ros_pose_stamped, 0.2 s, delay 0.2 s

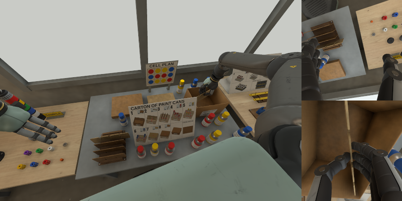R 528 -606 149, 8 3 -100, 98 20 9, 0, tips 0 -10 145, 23 7 147, 0 7 147, -23 7 147. L 440 339 375, -1 0 -100, 50 86 -1, 126, tips 0 76 145, 23 -74 147, 0 -74 147, -23 -74 147. Base. Camera 126 -26 804, 57 -21 -79, -34 -94 0
right_pose: {position: {x: 0.5280, y: -0.6059, z: 0.1489}, orientation: {x: 0.630, y: 0.775, z: 0.037, w: 0.022}}
right_gripper: {position: 0.0000}
right_thumb: {thumb_x: 0.0000, thumb_y: -0.0101, thumb_z: 0.1453}
right_index: {index_x: 0.0230, index_y: 0.0066, index_z: 0.1470}
right_middle: {middle_x: 0.0000, middle_y: 0.0065, middle_z: 0.1470}
right_ring: {ring_x: -0.0230, ring_y: 0.0065, ring_z: 0.1470}
left_pose: {position: {x: 0.4399, y: 0.3390, z: 0.3750}, orientation: {x: -0.261, y: -0.965, z: 0.002, w: 0.006}}
left_gripper: {position: 0.1261}
left_thumb: {thumb_x: 0.0000, thumb_y: 0.0757, thumb_z: 0.1449}
left_index: {index_x: 0.0230, index_y: -0.0740, index_z: 0.1466}
left_middle: {middle_x: 0.0000, middle_y: -0.0740, middle_z: 0.1465}
left_ring: {ring_x: -0.0230, ring_y: -0.0740, ring_z: 0.1465}
base: {forward: 0.0000, left: 0.0000, turn_left: 0.000}

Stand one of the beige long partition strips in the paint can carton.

right_pose: {position: {x: 0.5280, y: -0.6057, z: 0.1064}, orientation: {x: 0.654, y: 0.756, z: 0.036, w: 0.022}}
right_gripper: {position: 0.0004}
right_thumb: {thumb_x: 0.0000, thumb_y: -0.0029, thumb_z: 0.1425}
right_index: {index_x: 0.0230, index_y: 0.0032, index_z: 0.1457}
right_middle: {middle_x: 0.0000, middle_y: 0.0032, middle_z: 0.1457}
right_ring: {ring_x: -0.0230, ring_y: 0.0031, ring_z: 0.1457}
left_pose: {position: {x: 0.4398, y: 0.3391, z: 0.3749}, orientation: {x: -0.261, y: -0.965, z: 0.002, w: 0.006}}
